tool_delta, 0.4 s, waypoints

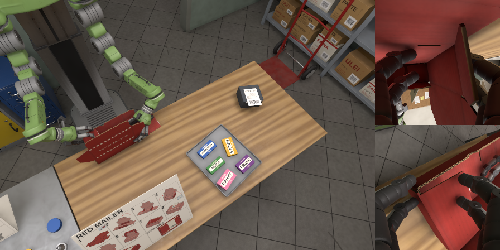R -465 1081 497, 44 82 36, 84 -52 16, 56, tips 18 -36 147, 18 36 147, -18 36 147, -18 -37 147. L -243 1125 520, -48 55 -68, 77 -11 -63, 56, tips 18 36 147, 18 -36 146, -18 -35 146, -18 35 146. Base. Camera 2009, 4 88 47, 100 -4 0

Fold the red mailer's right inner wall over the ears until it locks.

R498500503500501499510t500495500i500505500m500510500r500496500 L514496509500501501501t500500500i500498502m500500500r500498500 B500500500
